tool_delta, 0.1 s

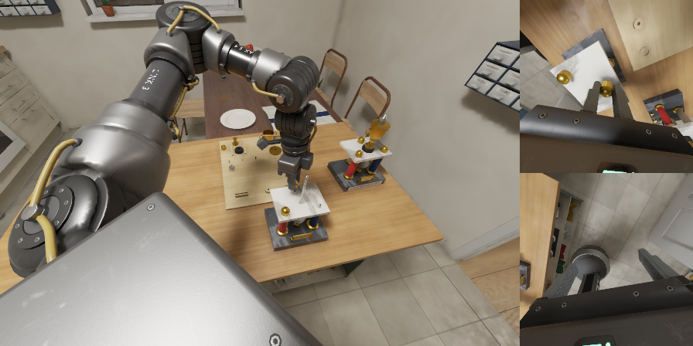R 578 373 53, 0 100 0, 76 0 -65, 110. L 100 452 373, 10 99 -6, 49 0 87, 23. Base. Head 41 48. Camera 638, 0 74 67, 100 0 0

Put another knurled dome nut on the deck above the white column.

R500500500 L494503509499500496477 B500500500
